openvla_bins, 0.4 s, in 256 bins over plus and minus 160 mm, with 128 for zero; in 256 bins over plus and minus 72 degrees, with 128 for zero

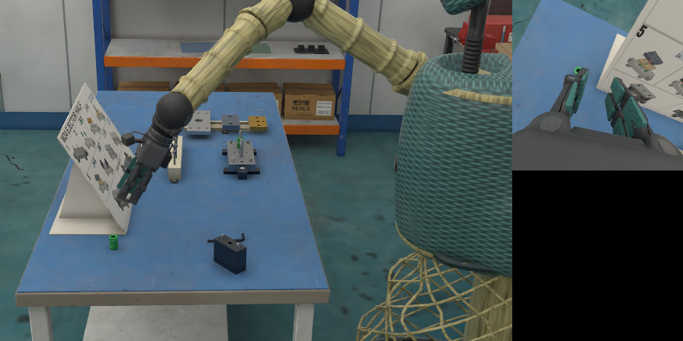R -309 47 1771, -51 81 28, -17 -42 89, 40. Base. Camera 922, 3 -91 -42

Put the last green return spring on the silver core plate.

108 169 102 129 115 122 92 128 128 128
